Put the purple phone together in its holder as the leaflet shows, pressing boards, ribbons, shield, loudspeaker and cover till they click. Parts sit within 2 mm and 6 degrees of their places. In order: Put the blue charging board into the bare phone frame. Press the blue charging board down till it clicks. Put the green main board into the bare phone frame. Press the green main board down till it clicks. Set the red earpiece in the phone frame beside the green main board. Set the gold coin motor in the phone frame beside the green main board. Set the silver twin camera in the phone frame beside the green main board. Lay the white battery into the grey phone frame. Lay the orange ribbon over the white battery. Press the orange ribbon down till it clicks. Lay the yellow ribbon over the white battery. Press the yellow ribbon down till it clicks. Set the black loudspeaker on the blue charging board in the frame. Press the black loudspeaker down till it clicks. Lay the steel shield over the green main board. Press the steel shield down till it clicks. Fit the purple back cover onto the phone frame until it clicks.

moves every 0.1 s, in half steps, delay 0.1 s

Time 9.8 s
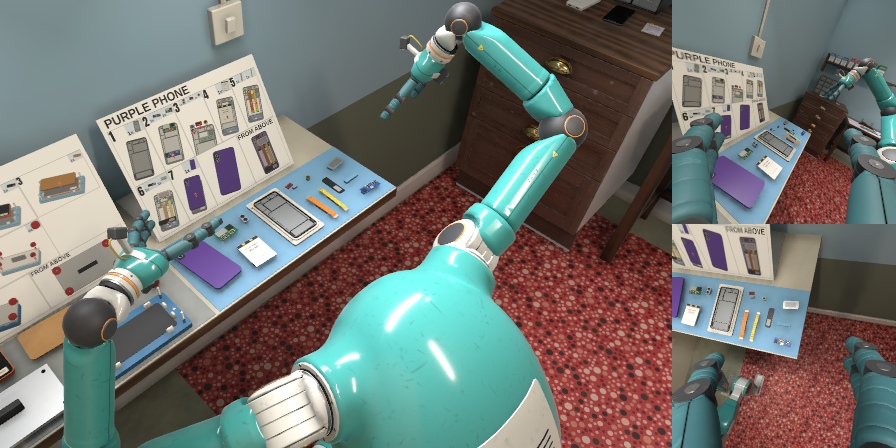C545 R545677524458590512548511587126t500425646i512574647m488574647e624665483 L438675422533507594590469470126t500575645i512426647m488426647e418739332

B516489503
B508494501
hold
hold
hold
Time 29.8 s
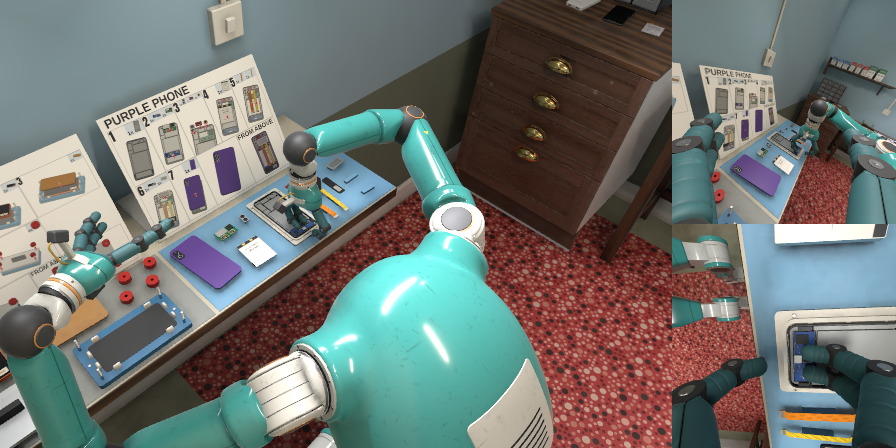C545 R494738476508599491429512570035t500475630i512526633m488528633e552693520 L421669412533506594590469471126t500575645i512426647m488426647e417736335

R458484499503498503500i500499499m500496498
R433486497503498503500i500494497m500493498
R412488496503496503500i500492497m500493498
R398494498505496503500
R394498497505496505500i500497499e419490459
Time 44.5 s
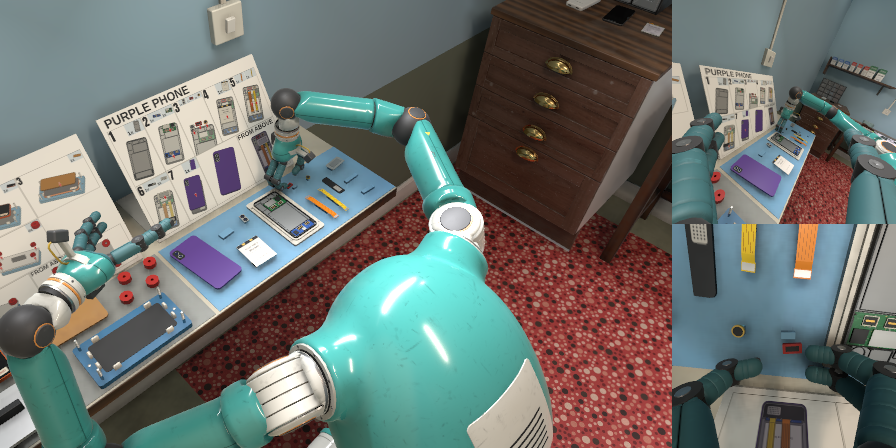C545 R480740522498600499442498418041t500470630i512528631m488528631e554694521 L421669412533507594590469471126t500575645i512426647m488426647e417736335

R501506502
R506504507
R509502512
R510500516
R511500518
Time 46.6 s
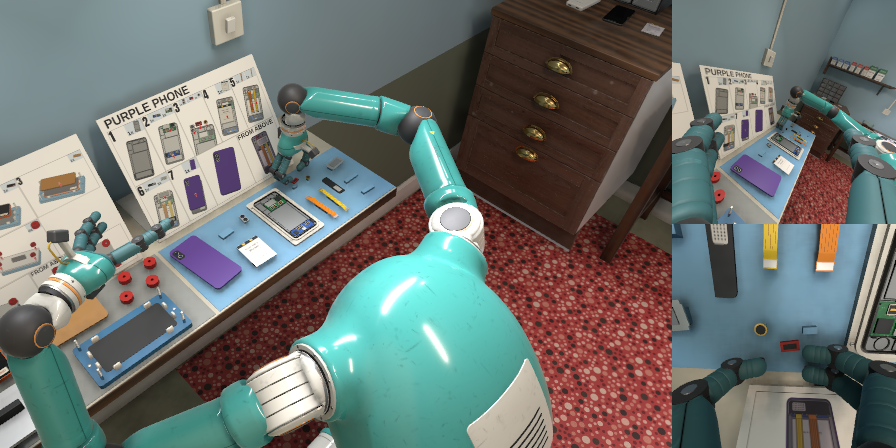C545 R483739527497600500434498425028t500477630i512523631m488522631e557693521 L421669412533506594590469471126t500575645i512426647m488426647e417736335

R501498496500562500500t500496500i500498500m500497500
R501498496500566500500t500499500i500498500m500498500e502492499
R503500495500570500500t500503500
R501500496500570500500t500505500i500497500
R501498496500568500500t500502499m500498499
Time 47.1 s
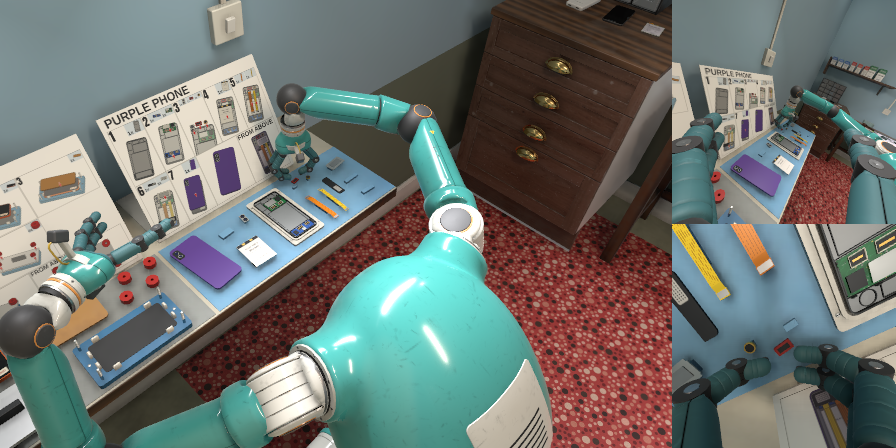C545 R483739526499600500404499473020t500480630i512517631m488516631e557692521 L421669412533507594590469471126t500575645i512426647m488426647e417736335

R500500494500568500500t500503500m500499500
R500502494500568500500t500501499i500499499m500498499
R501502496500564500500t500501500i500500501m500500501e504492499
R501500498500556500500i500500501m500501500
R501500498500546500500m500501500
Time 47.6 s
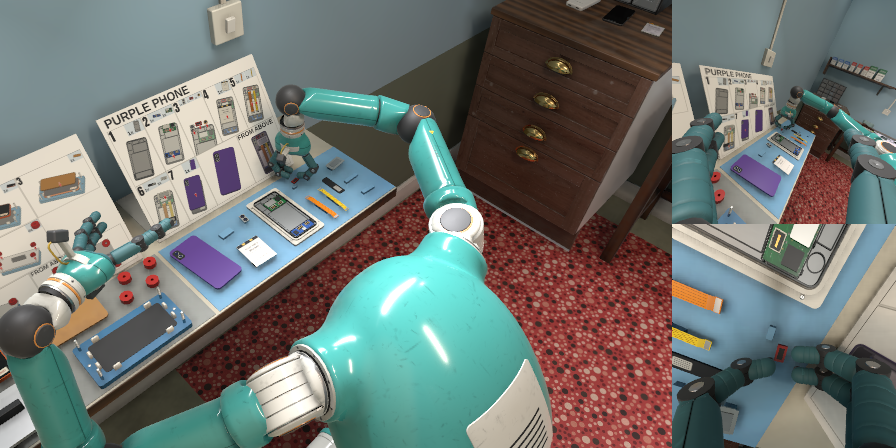C545 R484739525500600499406500534014t500483629i512515630m488514630e557692521 L421669412533506594590469471126t500575645i512426647m488426647e417736335

R501504498498532501500
R499502498498520501500i500500499
R500500500500510500500
hold
hold
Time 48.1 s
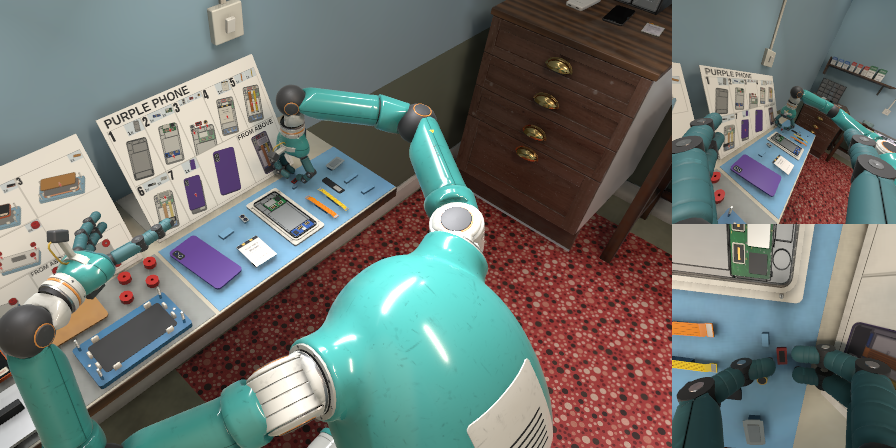C545 R484739524500600498419501558015t500483629i512515631m488515630e557692521 L421669412533506594590469471126t500575645i512426647m488426647e417736335

R500504500
R501508498501500502500
R501512498
R500510500
R500508500
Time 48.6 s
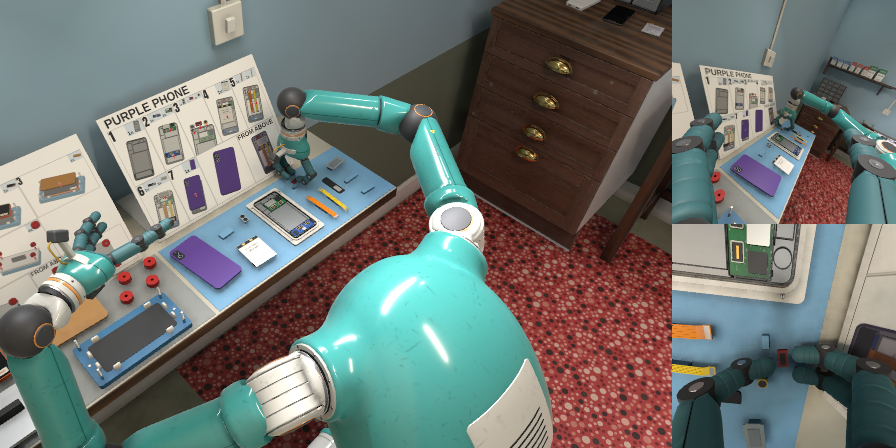C545 R484740524499600499419500558015t500483629i512515630m488515630e558692521 L421669412533506594590469471126t500575645i512426647m488426647e417736335

hold
R500502500
hold
hold
Rt500505500i500495500m500495500
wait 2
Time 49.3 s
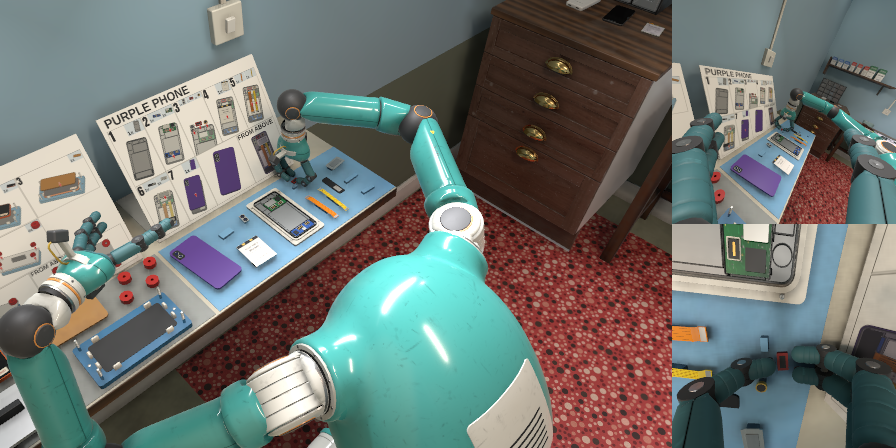C545 R484742524499600499419500558014t500484629i512515630m488515630e558693521 L421669412533506594590469471126t500575645i512426647m488426647e417736335

Rt500504500i500495500m500495500
Ri500495500m500495500
Rt500499500i500499500m500499500
Rt500501498i500499498m500499498
hold
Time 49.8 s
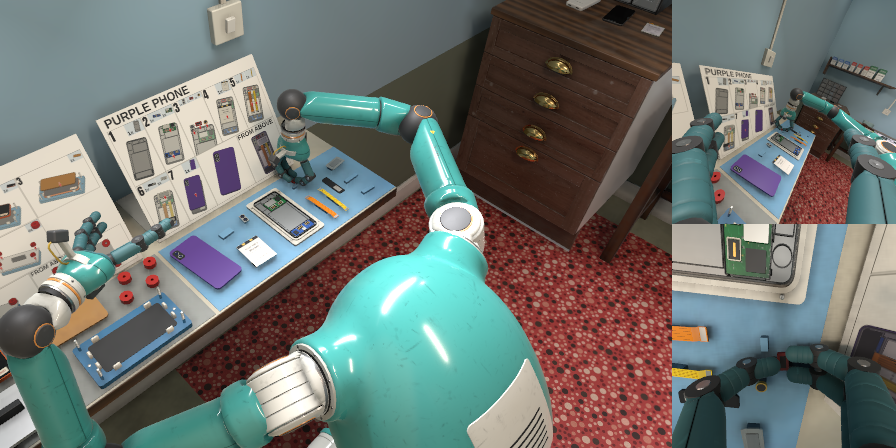C545 R484741524499600499419500558005t500488630i512510631m488510631e558693521 L421669412533506594590469471126t500575645i512426647m488426647e417736335

Rt500504498i500498499m500498499
hold
hold
R500490500i500497499m500497499
R500482500
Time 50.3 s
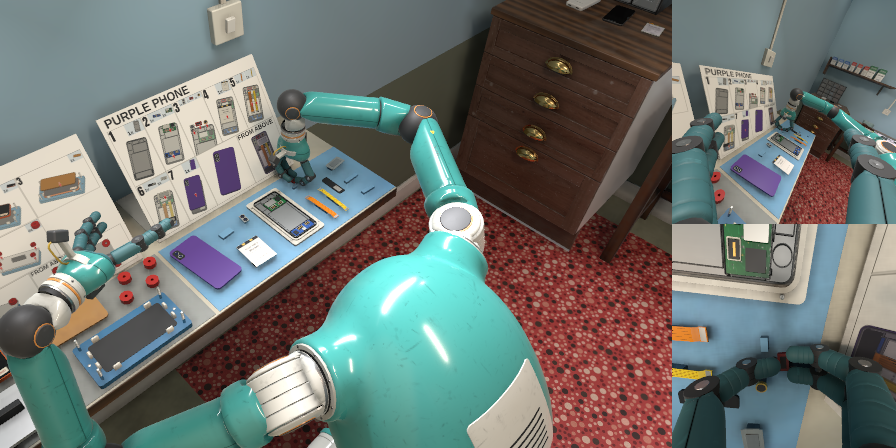C545 R484742524499600499419500558005t500488629i512510631m488510631e558693521 L421669412533506594590469471126t500575645i512426647m488426647e417736335

R500478500
R499478498
R491478490500504500500
R479482476500508500500
R467486461502508499500
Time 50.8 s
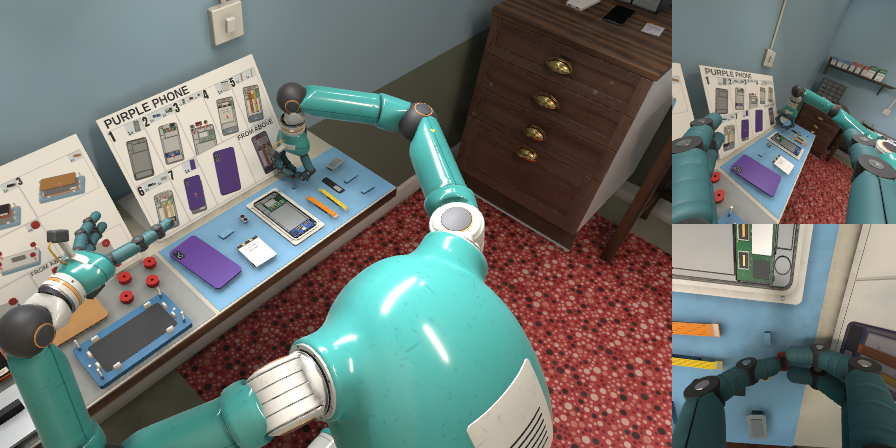C545 R483736523499600498419500559005t500488630i512510631m488510631e557691521 L421669412533506594590469471126t500575645i512426647m488426647e417736335

R455490448502508499500
R449496439500510500500e446492485
R446504438500510500500
R453510446500510500500
R464514456500508500500
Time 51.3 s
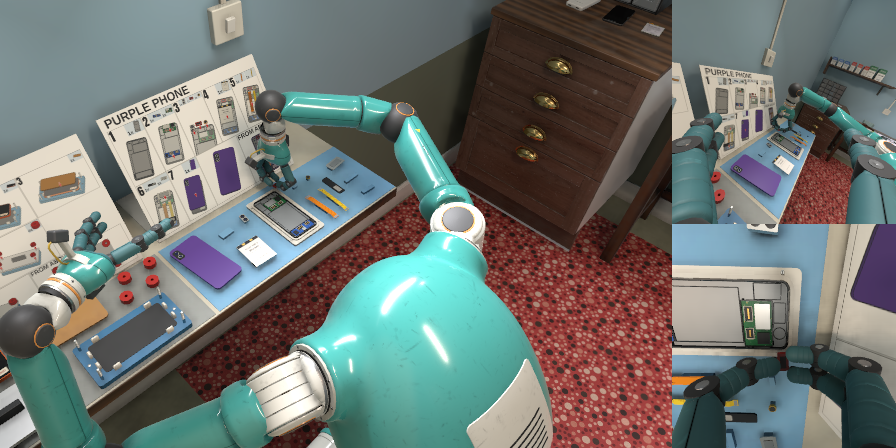C545 R472734510500600499425501566005t500488630i512510631m488510631e544690518 L421669412533507594590469471126t500575645i512426647m488426647e417736335

R476514473501506502500
R488512485501504502500
R497508495
R499504498
hold
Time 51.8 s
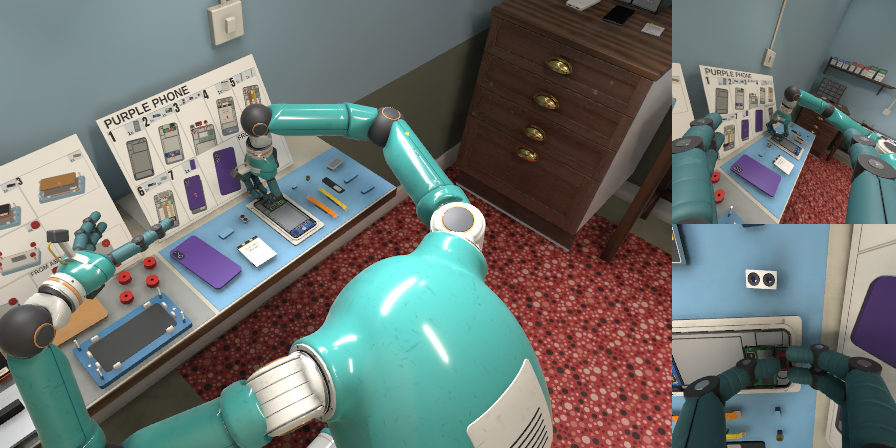C545 R466738503500600499428500569005t500488630i512510631m488510631e538691515 L421669412533507594590469471126t500575645i512426647m488426647e417736335

hold
R500502500
R500504500
R500506500
hold
R502504499
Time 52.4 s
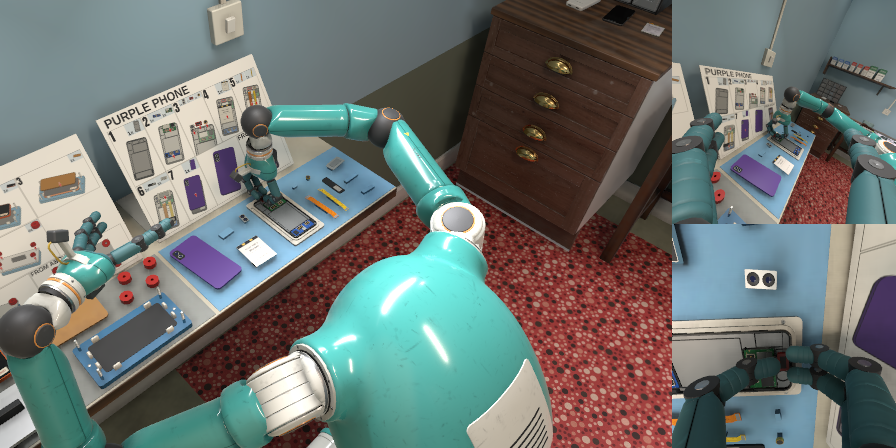C545 R466738502500600499428500569005t500488630i512510631m488510631e538692516 L421669412533506594590469471126t500575645i512426647m488426647e417736335

hold
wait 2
Rt500501499i500498499m500498499
Rt500501500i500499500m500499500
Rt500498500i500502500m500502500
Rt500497500i500503500m500503500
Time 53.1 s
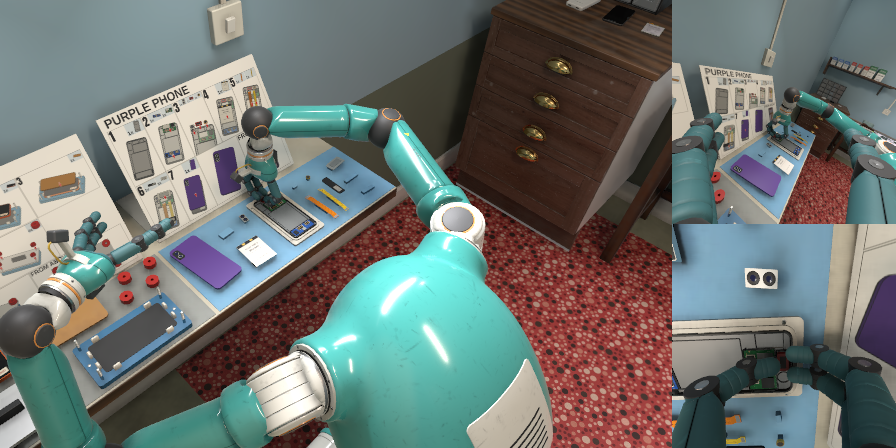C545 R466739502500600499428500569005t500488630i512510631m488510631e538692516 L421669412533506594590469471126t500575645i512426647m488426647e417736335

Ri500504500m500504500
hold
Rm500502500
hold
Ri500501500m500501500
R500496500
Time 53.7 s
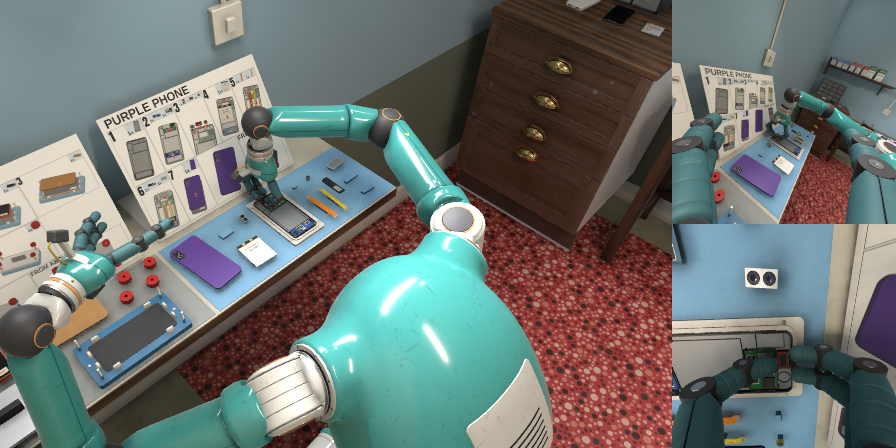C545 R466739502500600499428500569012t500485630i512513631m488514631e538692516 L421669412533506594590469471126t500575645i512426647m488426647e417736335

R495494503503502503500i500501500
R490494509509502510500
R488496511511502512500
R490498511511502510500
R491502506
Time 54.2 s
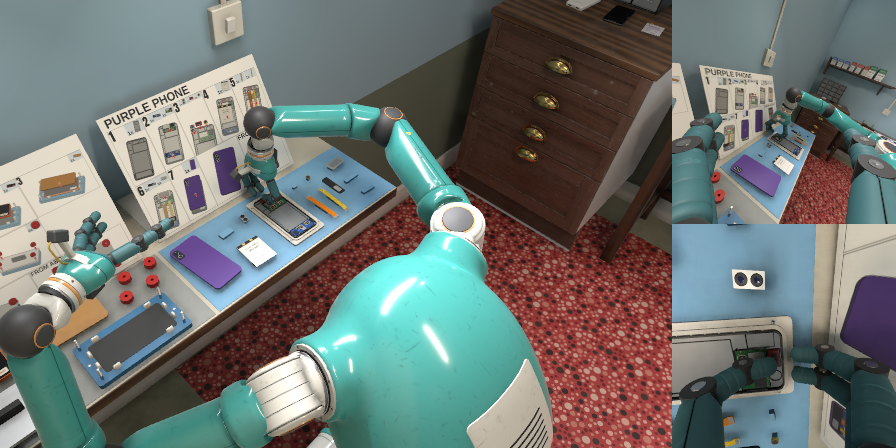C545 R464738504494600505429492570013t500485630i512514631m488514631e539691516 L421669412533506594590469471126t500575645i512426647m488426647e417736335

R497506503
R500508500501500502500
R500508500
R499504498500500500500
R501504498
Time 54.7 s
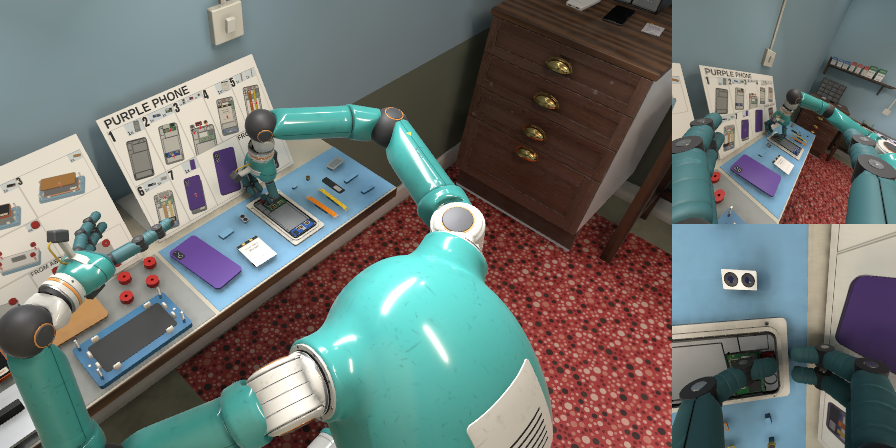C545 R463739505491599507430489571012t500485629i512514631m488514631e540692516 L421669412533506594590469471126t500575645i512426647m488426647e417736335

R500504500
R499504504
R500504506
hold
R500500500
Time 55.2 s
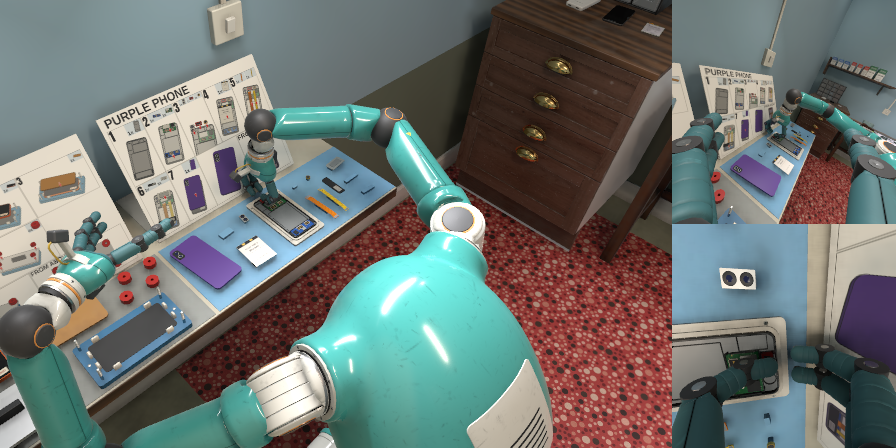C545 R463739505492599507430489570012t500486629i512514631m488514631e540692516 L421669412533506594590469471126t500575645i512426647m488426647e417736335

R499496498t500498502
R506490492
R516486483t500499501
R518488483t500500499e513484503
R510494491t500501499e509490502
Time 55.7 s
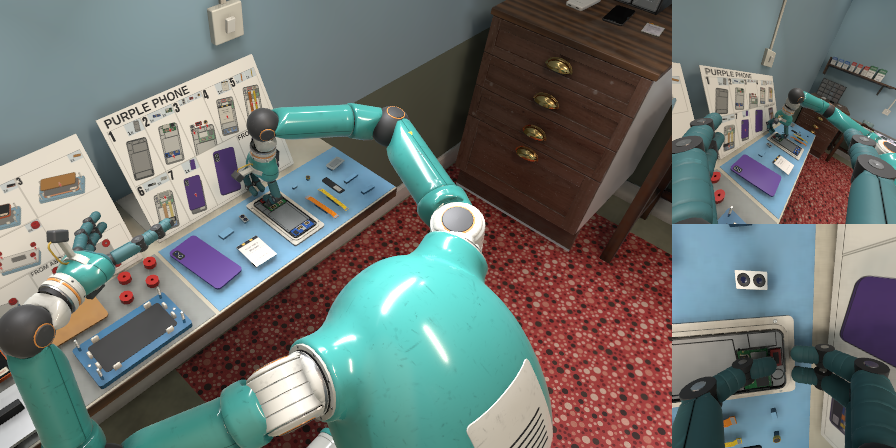C545 R466737503492599507430489570013t500484630i512514631m488514631e541691517 L421669412533506594590469471126t500575645i512426647m488426647e417736335

R501498498
hold
hold
hold
R511494510498500499500t500499500i500501500
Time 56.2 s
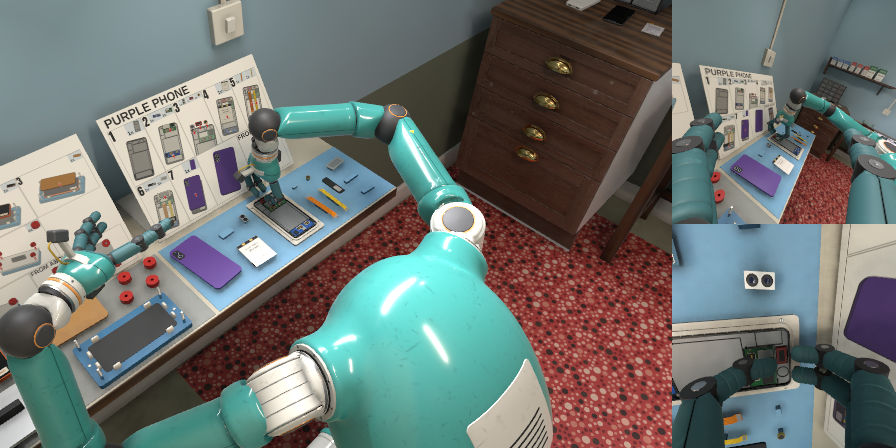C545 R466736502492599507430489570013t500485630i512514631m488514631e542690517 L421669412533506594590469471126t500575645i512426647m488426647e417736335

R525490523497500497500
R539488537497500495500
R549490545495500495500
R557494553495500497500
R562500556497500497500
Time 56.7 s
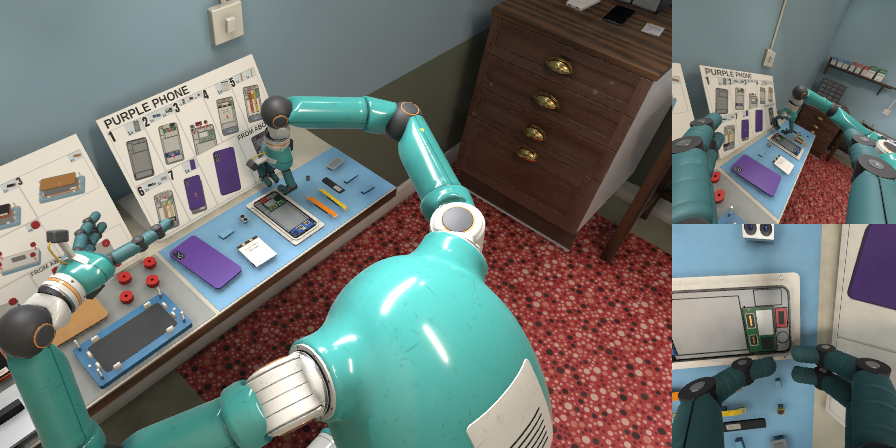C545 R475734511495600504430494571014t500484630i512515631m488514631e549689519 L421669412533506594590469471126t500575645i512426647m488426647e417736335

R565504557497500495500
R562506554495500495500e554498509
R552510548495500495500e547498504
R541512539497500495500e533500502
R525514524497500497500
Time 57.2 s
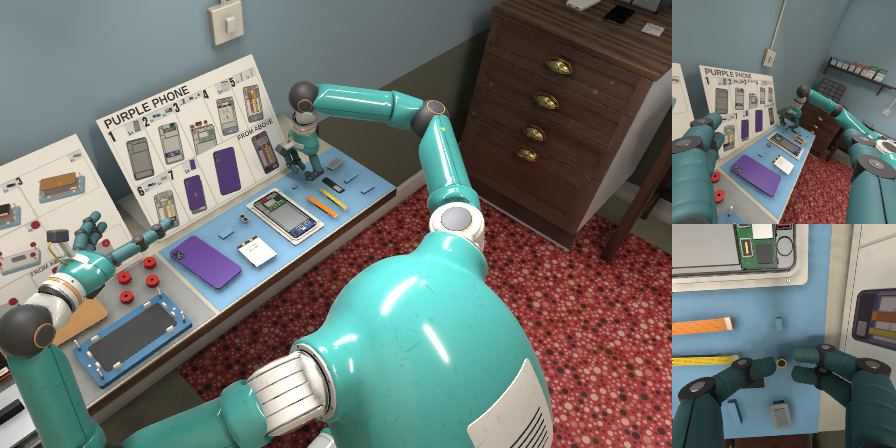C545 R491735525498600500429499571014t500484630i512515631m488514631e564690522 L421669412533506594590469471126t500575645i512426647m488426647e417736335

R514512513497500497500
R506506507
hold
R500500500
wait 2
R499504498
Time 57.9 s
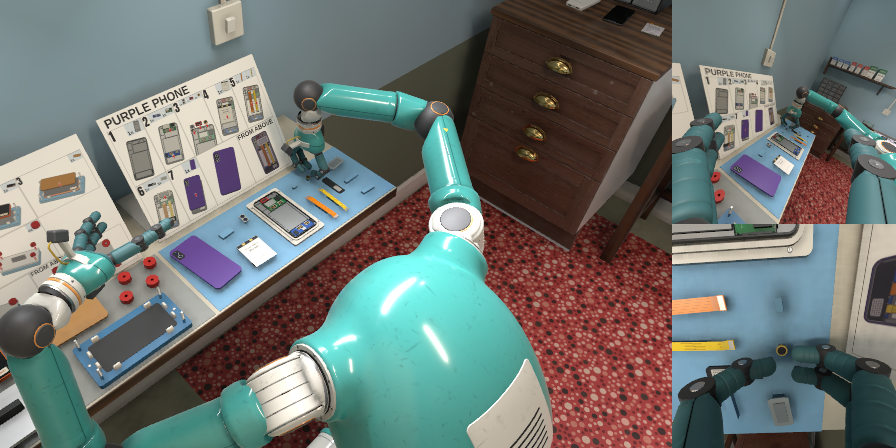C545 R494737527500600498429501571014t500484630i512515631m488514631e567690522 L421669412533506594590469471126t500575645i512426647m488426647e417736335

R499508498
R499510498
R499510498
R501508498
R502506499
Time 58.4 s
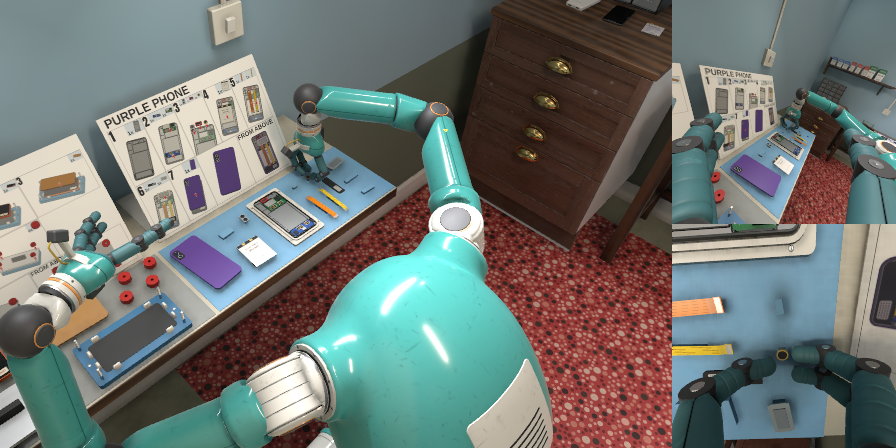C545 R494739527500600499429501571014t500484630i512515631m488514631e567691522 L421669412533506594590469471126t500575645i512426647m488426647e417736335

hold
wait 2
Rt500505500i500495500m500494500
hold
Rt500505500i500495500
Rt500504500i500495500m500494500
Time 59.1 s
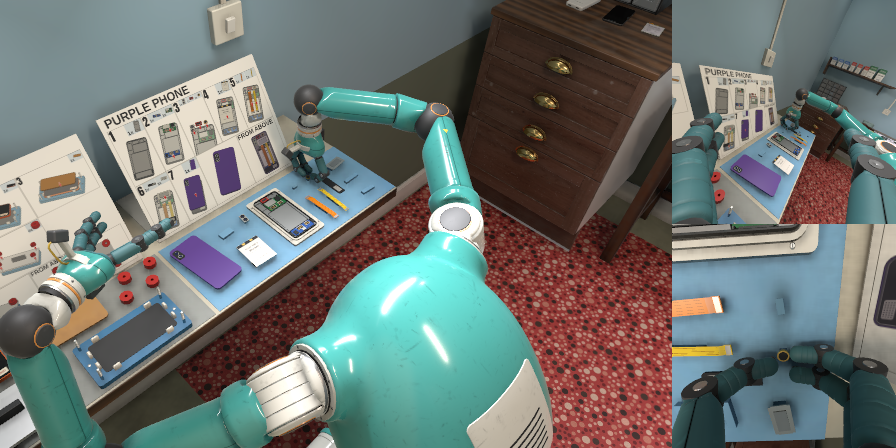C545 R494740527500600499429501571008t500487630i512512631m488511631e567691522 L421669412533506594590469471126t500575645i512426647m488426647e417736335

Rt500499500i500499500m500497500
Rt500500499i500498499m500499499
Rt500500498i500498498
Rt500502499i500497499m500499499
hold
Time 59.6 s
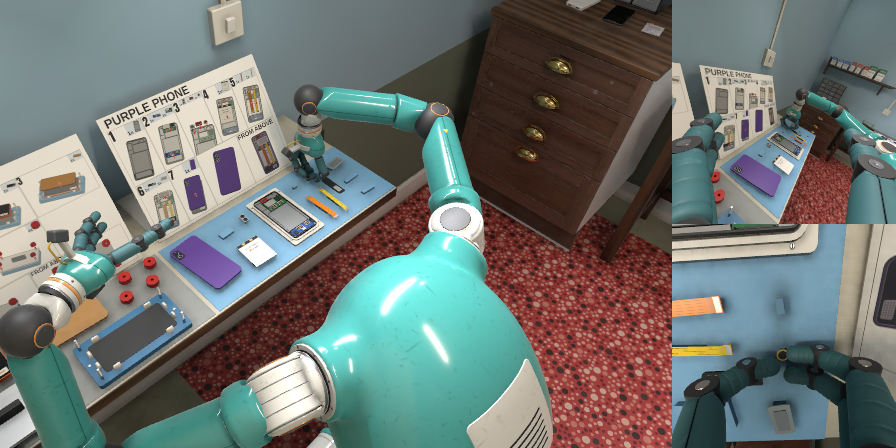C545 R494740527500600499429501571004t500488629i512510631m488507630e567691522 L421669412533506594590469471126t500575645i512426647m488426647e417736335

hold
R500488500
R498476499
R487474491
R476480479
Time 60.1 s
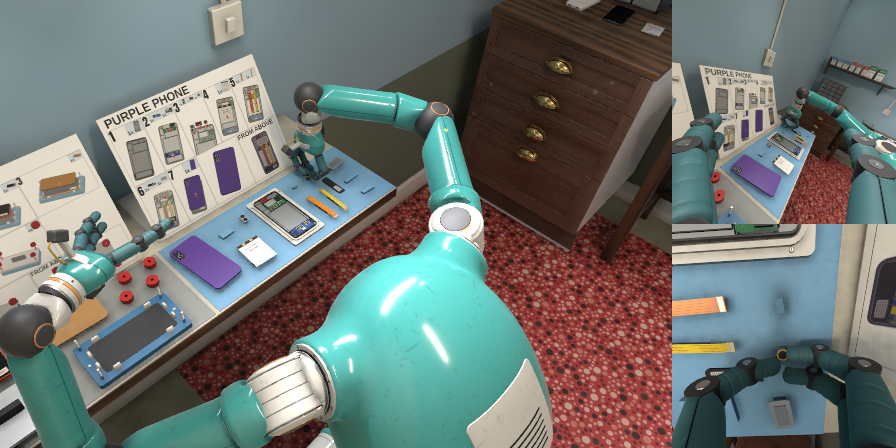C545 R494737527500600499429501571003t500488630i512510632m488506630e567690522 L421669412533506594590469471126t500575645i512426647m488426647e417736335

R458486466
R445490455
R436496446e437494490
R436502444
R444510453
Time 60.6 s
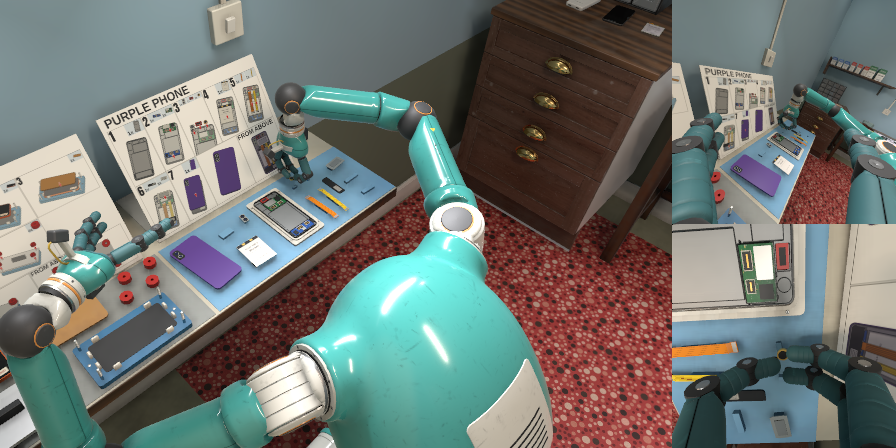C545 R482734517500600498429501571003t500488630i512510632m488506630e555689520 L421669412533507594590469471126t500575645i512426647m488426647e417736335

R455514462
R471514475
R484512488
R495508495
hold
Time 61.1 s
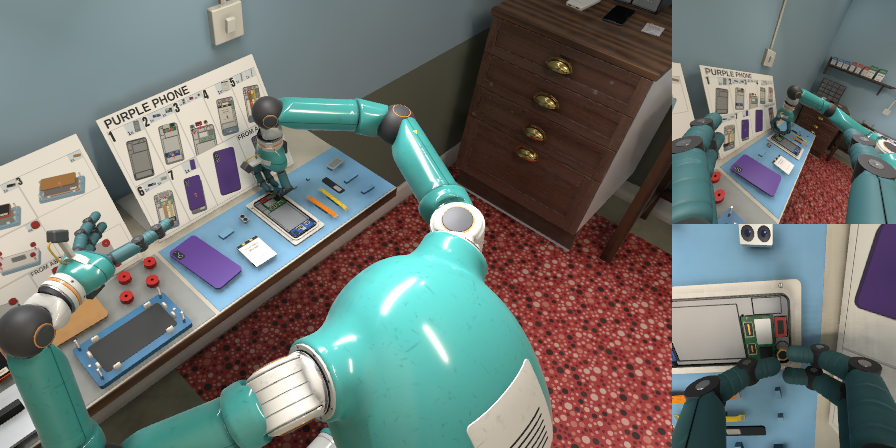C545 R472737508500600498429502571003t500488630i512510632m488506630e544691518 L421669412533507594590469471126t500575645i512426647m488426647e417736335

hold
hold
R500502500
R502506499
R502506499
R500506500
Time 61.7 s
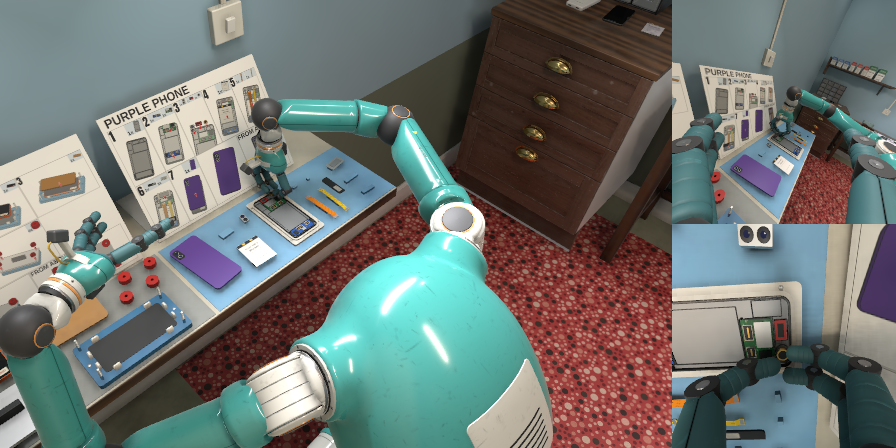C545 R472738508500600498429502571003t500488630i512510632m488506630e544691518 L421669412533506594590469471126t500575645i512426647m488426647e417736335

R500504500
R500504500
hold
hold
Rt500501499i500498499
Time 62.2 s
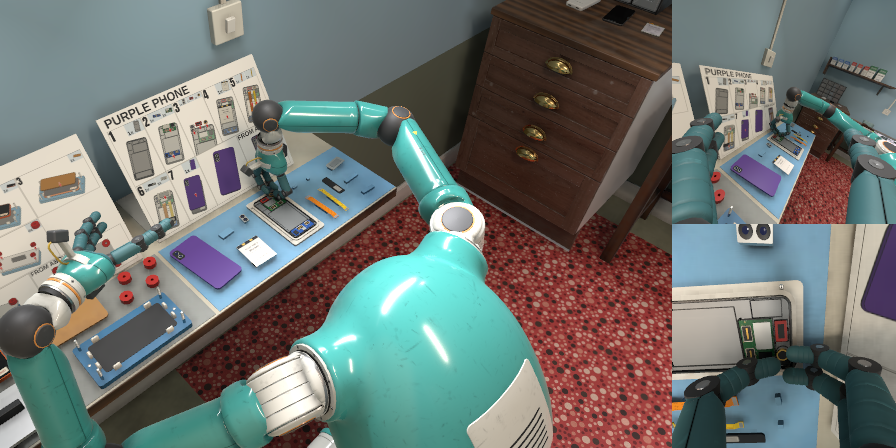C545 R472739508500600498429501571003t500488630i512510631m488506630e544692518 L421669412533506594590469471126t500575645i512426647m488426647e417736335

Rt500500499i500500501
Rt500498500i500502500m500502500
Rt500497500i500503500m500503500
Rt500495500i500505500m500505500
Rt500497500
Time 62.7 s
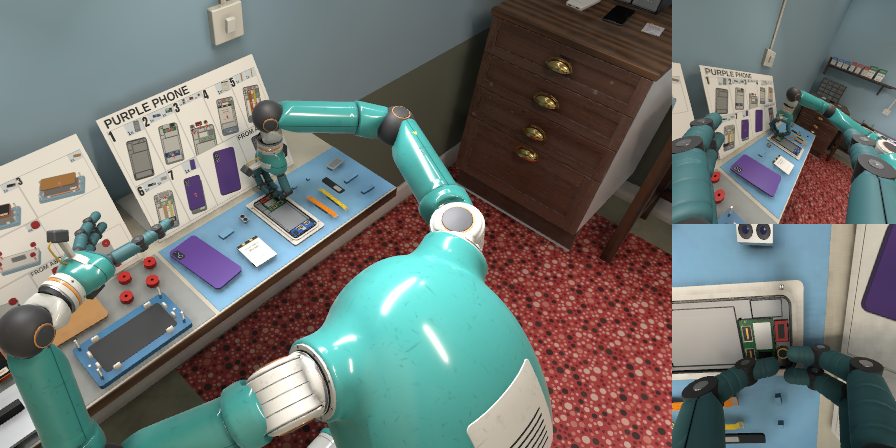C545 R472739508500600498429502571006t500486629i512511631m488507630e544692518 L421669412533506594590469471126t500575645i512426647m488426647e417736335

Ri500504501
Ri500504501
R500498500
R500496500i500502501m500503500
R494494502505500503500t500501500i500499500
R485494504511500510500
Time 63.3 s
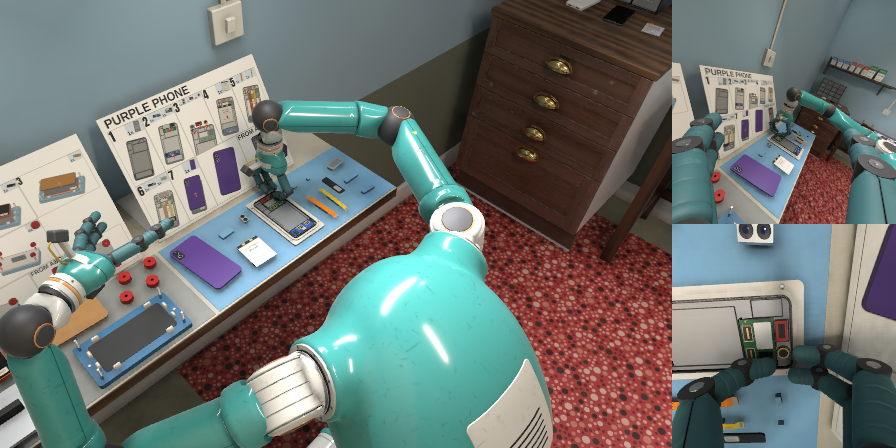C545 R472739508500600498429502571013t500484629i512516631m488511630e544692518 L421669412533506594590469471126t500575645i512426647m488426647e417736335

R479496506512500513500i500498499
R483498505511500512500
R490502503506500507500
R496506501
R499508502
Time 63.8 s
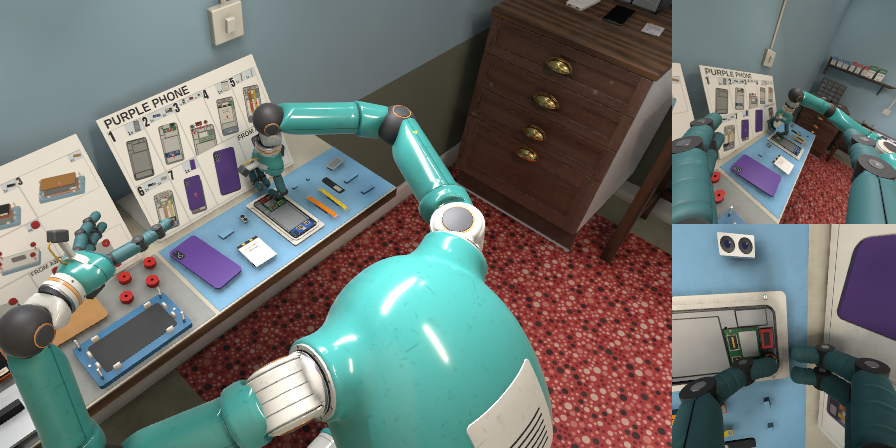C545 R468738509492599507430490570012t500485629i512515631m488513630e544691518 L421669412533506594590469471126t500575645i512426647m488426647e417736335

R499506502
R500504500
R502504499
hold
R501502498
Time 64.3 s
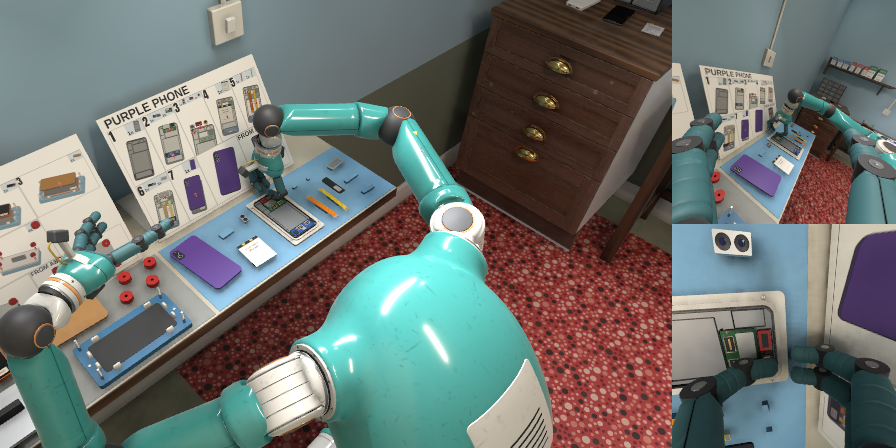C545 R468739509492599507430490570012t500485629i512515631m488513630e544692518 L421669412533506594590469471126t500575645i512426647m488426647e417736335

Rt500499501
R498502499
R498500501t500499502
R498496501
R510490499t500498502
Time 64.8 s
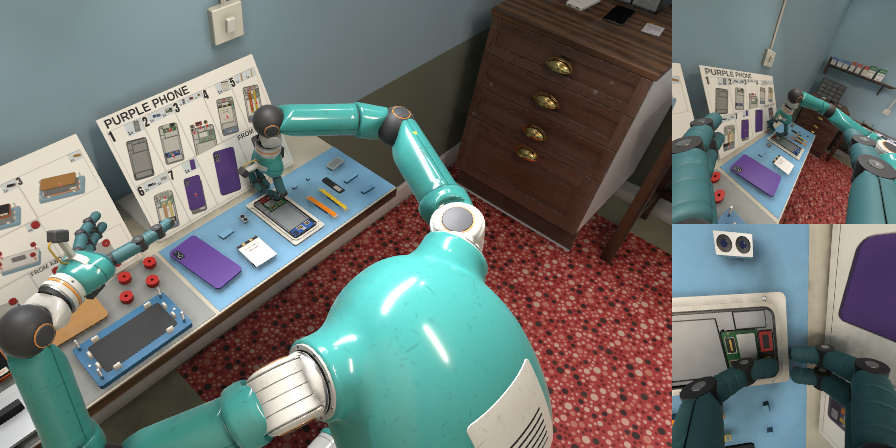C545 R467739509492599506430490570012t500485629i512515631m488513630e544692518 L421669412533506594590469471126t500575645i512426647m488426647e417736335

R525486493
R527486493t500500499
R515494496
hold
hold
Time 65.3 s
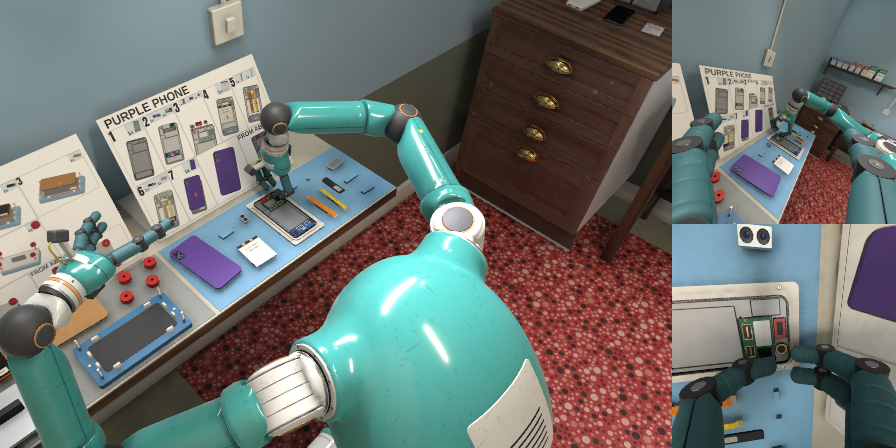C545 R472736508492599507430489570013t500484630i512515631m488513630e548691519 L421669412533506594590469471126t500575645i512426647m488426647e417736335

hold
R497496495500488500500t500498500i500502500m500503500e495488497
R491490488499472498500
R484488479499458496500
R481492474499448496500
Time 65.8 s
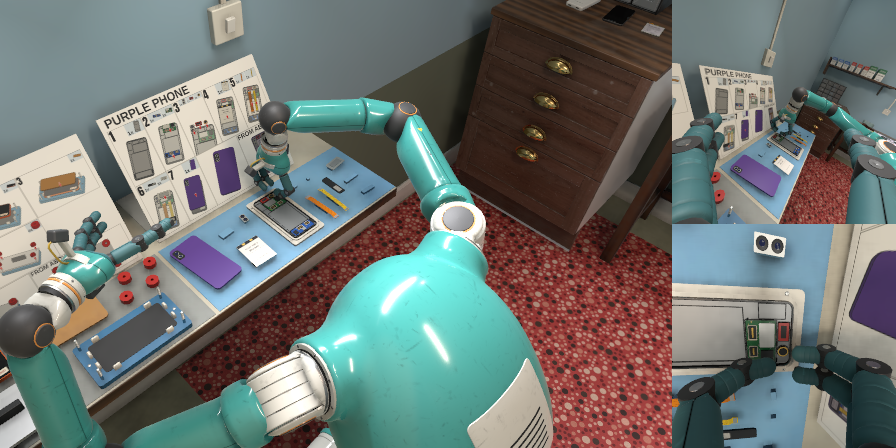C545 R471735506492600505421490560016t500483629i512516631m488516630e547689519 L421669412533506594590469471126t500575645i512426647m488426647e417735335

R475494469499440496500
R475494467498438494500
R474498465498436494500
R474500465499436496500
R474502465501436496500
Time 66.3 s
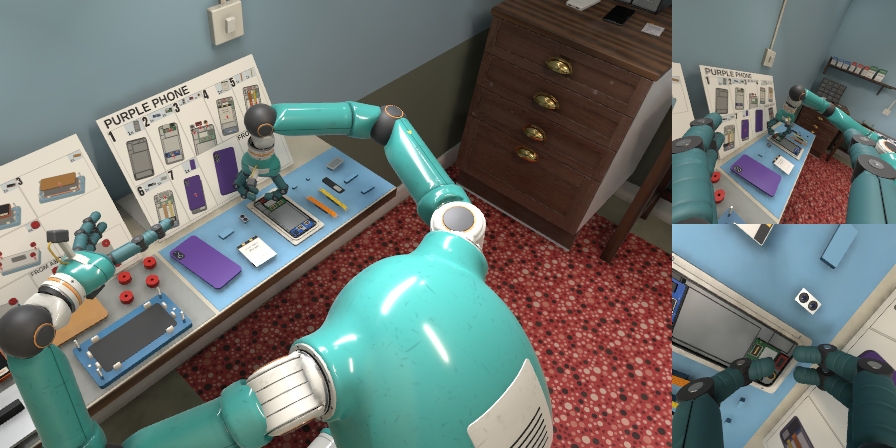C545 R464734498493600500401493509017t500483629i512516631m488516630e539690516 L421669412533506594590469471126t500575645i512426647m488426647e417736335

R472502466500436494500
R472504466500438494500
R475508467501440496500e464498481
R480510472501448498500
R484512479501458498500
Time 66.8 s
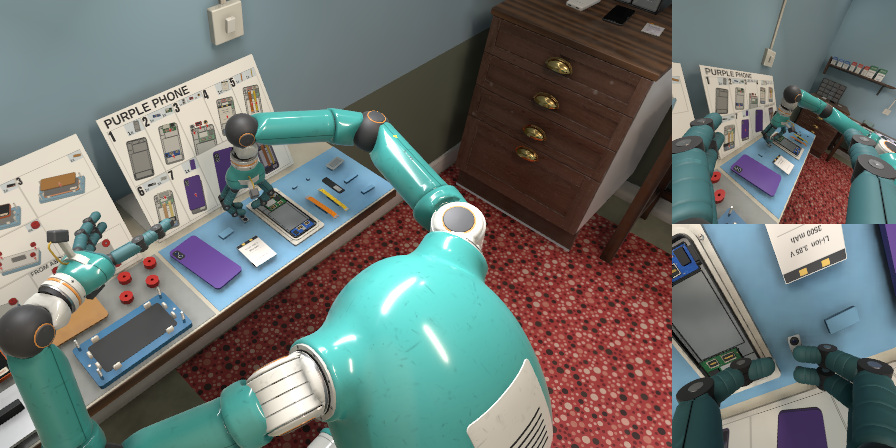C545 R458735489497600498409497458017t500483629i512516631m488516630e529691511 L421669412533507594590469471126t500575645i512426647m488426647e417736335

R490508486501470498500
R496508493501480498500
R498504499500490500500
hold
R500500500
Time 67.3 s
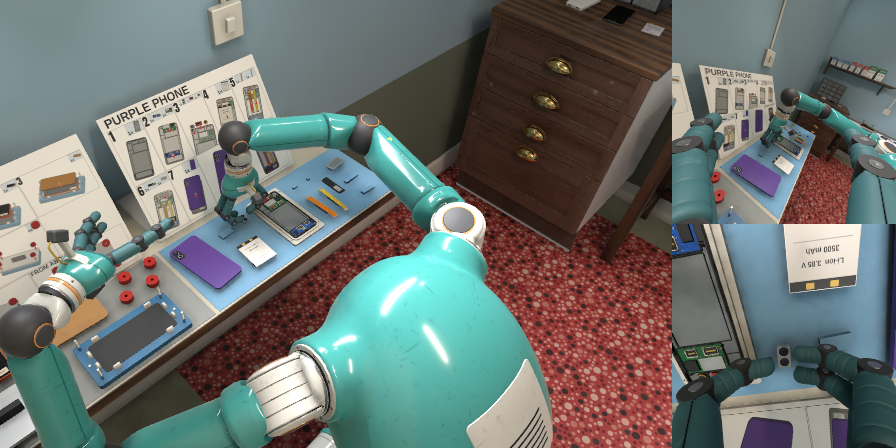C545 R455737486499600499423498436017t500483629i512516631m488516630e526692509 L421669412533506594590469471126t500575645i512426647m488426647e417736335

hold
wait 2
R500504500
R500510500500498500500
R499512498
R498510499
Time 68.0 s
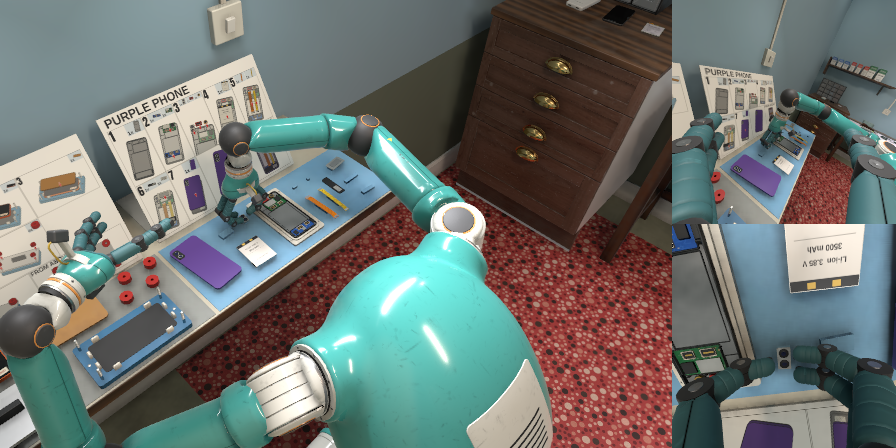C545 R456738486498600499423498436017t500483629i512516631m488516630e526693509 L421669412533506594590469471126t500575645i512426647m488426647e417736335

R498506501
R500506500
hold
hold
hold
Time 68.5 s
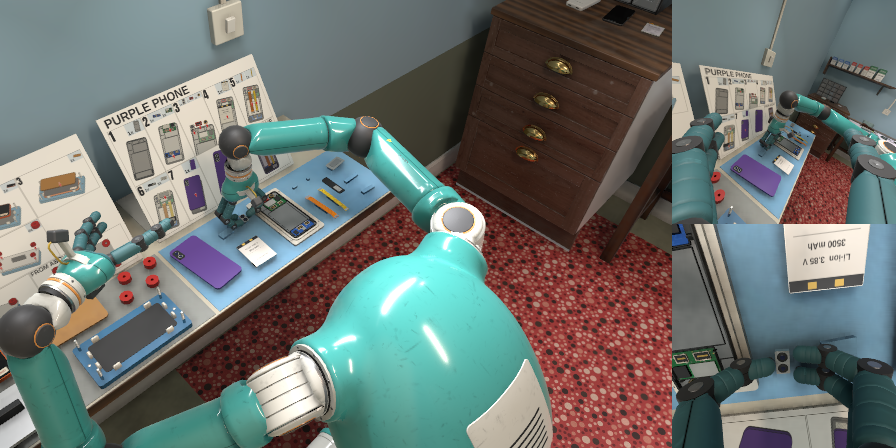C545 R455740486498600499423498436017t500483629i512516631m488516630e526694509 L421669412533506594590469471126t500575645i512426647m488426647e417736335

Rt500506500i500495500m500495500
hold
Ri500495500
Rt500504500i500495500m500495500
Rt500500499i500499499m500499500
Rt500501498i500498499m500499499
hold
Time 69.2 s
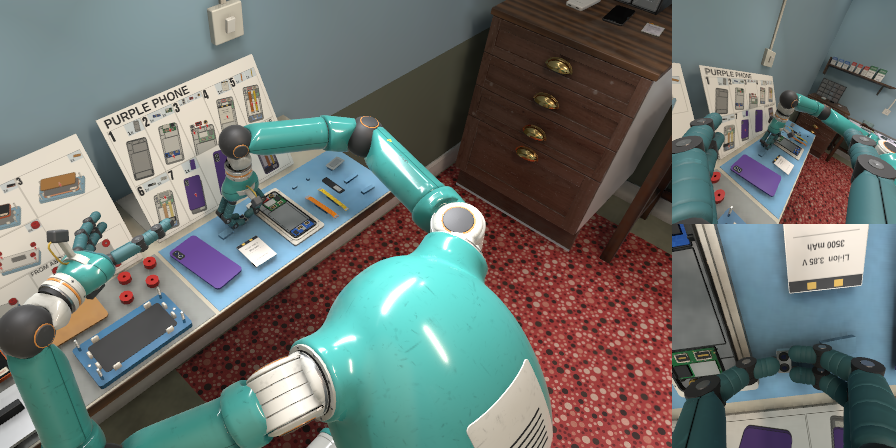C545 R455740486498600499423498436008t500487630i512512631m488512631e526693509 L421669412533506594590469471126t500575645i512426647m488426647e417736335

Rt500503498i500497499m500498499
hold
hold
R500490500
R501480502
